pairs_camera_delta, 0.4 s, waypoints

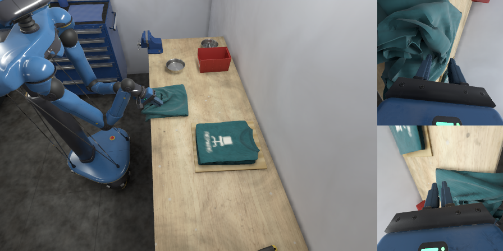R -172 -131 1262, 67 36 65, -73 47 49, 11. L -240 -197 1427, 88 18 44, 45 -56 -69, 42. Base. Camera 1991, 3 -58 -81

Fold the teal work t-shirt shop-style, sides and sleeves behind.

R: position x=+0 y=+0 z=+0 | L: position x=+43 y=+0 z=+7 rotation rx=-0.2 ry=-0.8 rz=+0.0 | base forward=+0 left=+0 turn_left=+0.0
